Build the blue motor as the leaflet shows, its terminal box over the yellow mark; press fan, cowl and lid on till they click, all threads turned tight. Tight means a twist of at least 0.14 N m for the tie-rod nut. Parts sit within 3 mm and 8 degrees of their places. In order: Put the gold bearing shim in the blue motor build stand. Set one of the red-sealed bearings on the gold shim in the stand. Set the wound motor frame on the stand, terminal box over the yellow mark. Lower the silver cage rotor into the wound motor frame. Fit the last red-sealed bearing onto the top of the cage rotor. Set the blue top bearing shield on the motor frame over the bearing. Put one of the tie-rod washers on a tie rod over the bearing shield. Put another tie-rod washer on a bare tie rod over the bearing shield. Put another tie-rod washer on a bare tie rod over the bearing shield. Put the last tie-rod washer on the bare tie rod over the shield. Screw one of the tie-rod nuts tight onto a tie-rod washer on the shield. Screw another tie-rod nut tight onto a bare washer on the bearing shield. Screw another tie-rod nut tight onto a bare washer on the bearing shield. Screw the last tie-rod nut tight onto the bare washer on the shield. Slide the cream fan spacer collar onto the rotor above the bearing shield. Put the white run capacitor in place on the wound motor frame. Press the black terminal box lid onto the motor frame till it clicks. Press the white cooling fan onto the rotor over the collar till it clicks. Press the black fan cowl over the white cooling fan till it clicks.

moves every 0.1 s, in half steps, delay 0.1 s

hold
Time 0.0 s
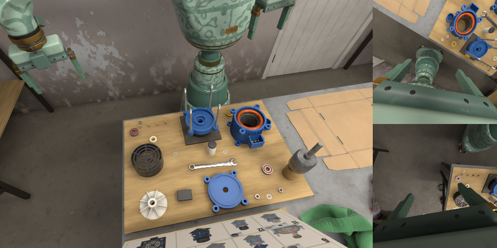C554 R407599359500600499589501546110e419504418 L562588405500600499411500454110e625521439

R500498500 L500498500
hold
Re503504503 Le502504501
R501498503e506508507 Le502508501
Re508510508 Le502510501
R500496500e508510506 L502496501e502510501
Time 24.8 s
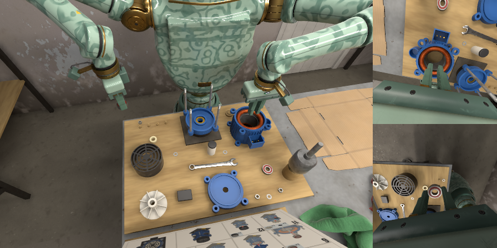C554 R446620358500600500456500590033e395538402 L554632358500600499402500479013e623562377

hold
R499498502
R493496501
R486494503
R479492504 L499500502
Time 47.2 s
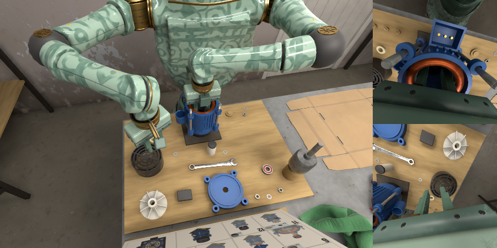C554 R474629324500600499425500434027e413573363 L510641364500600496598501519029e581572360

L500504504498500499500
L500506504
hold
hold
hold
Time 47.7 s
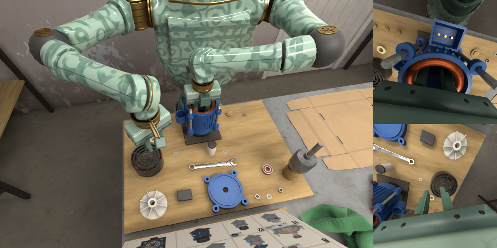C554 R474629324500600499425500434027e413573363 L510641364500600496598501520029e581572360

L502506505500500500490
L502506505500500500490
L502506505500500500490
L501502503500500500494
hold
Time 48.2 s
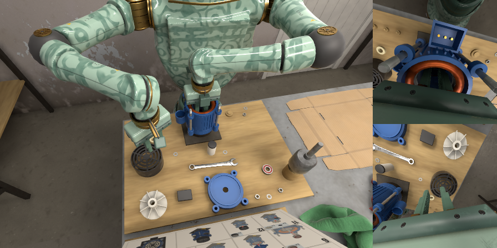C554 R474629324500600499425500434027e413573363 L510642364500600496598501519013e581573360

hold
hold
hold
L502470501
L500438500
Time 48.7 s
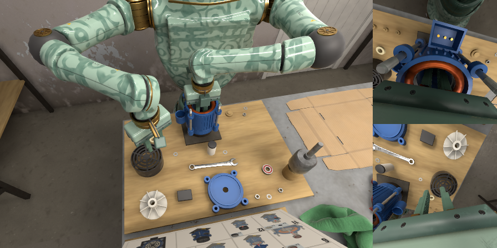C554 R474629324500600499425500434027e413573363 L510640364500600496598501519013e582572360

L499408502
L503390499500502500500
L515386491501512498500
L533396479501528498500
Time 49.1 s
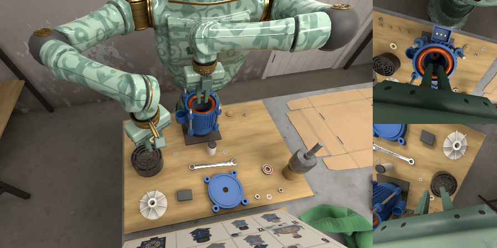C554 R474629324500600499425500434027e413573363 L513615363500600496599500513013e584558363

L560420462501548498500
L584446447501566498506
L596466437501576498500
L599478436502582496500
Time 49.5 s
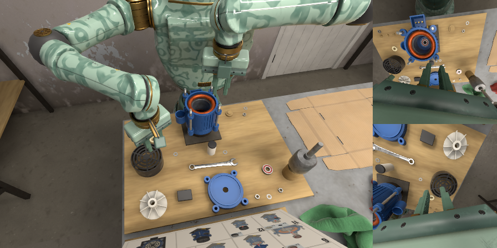C554 R474629324500600499425500434027e413573363 L528604352500600496596499471019e600549369

L602488435502582496500
L602496435501582498500
L603500433501584498500
L603504433499584497509
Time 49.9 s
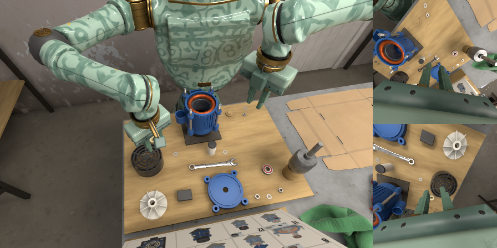C554 R474629324500600499425500434027e413573363 L553603336499600498554499416019e613549376

L602508435499584497500
L602510435499584497504
L602512435499582497500
L596514439501578498500
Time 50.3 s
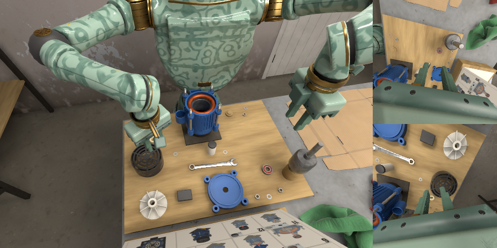C554 R474629324500600499425499434027e413573363 L575605322499600499495499400032e620550380

L575512452501562498500
L553510466499542497500
L528504481499522497500
L509502493498508499500
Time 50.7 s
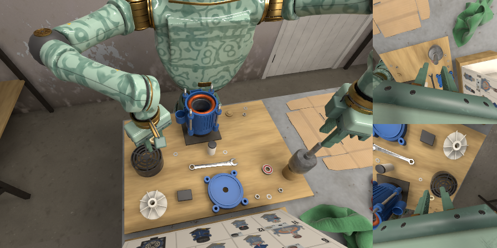C554 R474629324500600499425499434027e413573363 L585607315500600499468499405032e620552379

L500500500498502499500
hold
hold
hold
L497522501
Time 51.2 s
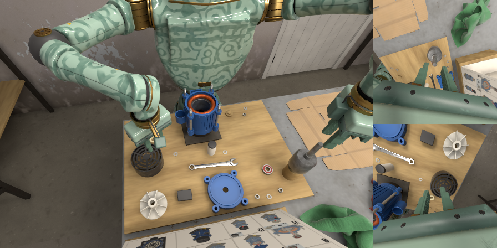C554 R474629324500600499425500434027e413573363 L585607315500600499468499405032e620552379

L495544502
L497558503
L497560501
L499548502
